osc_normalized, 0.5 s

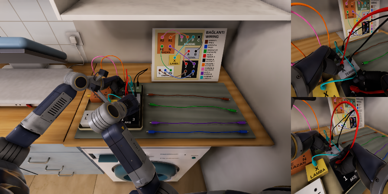R 485 99 982, 43 30 -85, 64 -77 6, 12, tips 15 28 124, 15 66 125, 6 44 74, -10 40 66, -21 39 59. L 569 103 978, -9 -60 -79, -98 18 -2, 0, tips 17 -37 123, 17 -58 125, 6 -45 62, -10 -43 56, -22 -42 51. Base. Head 0 48. Camera 111 2 1455, 67 0 -75, 0 -100 0

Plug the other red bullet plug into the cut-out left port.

[-0.047, -0.032, 0.222, 0.000, 0.000, 0.000, 0.75, 0.000, 0.000, 0.000, 0.000, 0.000, 0.000, 0.000, 0.000, 0.000, 0.000, 0.000, 0.000, 0.000, 0.000, 0.000, -0.006, 0.006, -0.073, 0.003, -0.006, 0.003, 1.00, 0.006, -0.026, -0.019, 0.006, 0.025, -0.012, 0.000, -0.006, -0.002, 0.000, 0.000, 0.000, 0.000, 0.000, 0.000, 0.000, 0.000, 0.000, 0.000, 0.000]
